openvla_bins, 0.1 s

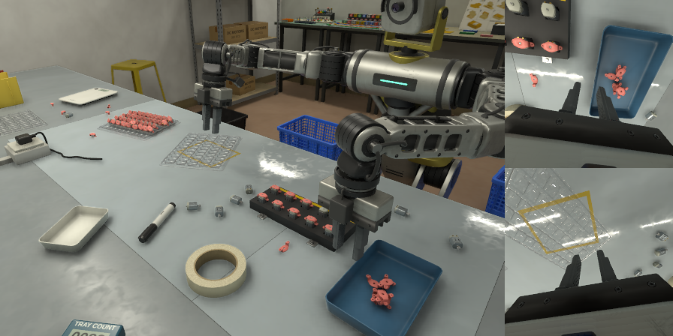R -121 -118 1003, -10 93 36, 73 32 -60, 31. L 169 139 607, 3 89 46, 66 33 -68, 31. Base. Camera 486, -2 -88 -48

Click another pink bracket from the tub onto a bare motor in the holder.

128 128 128 128 128 128 71 131 131 124 123 93 107 72 128 128 128
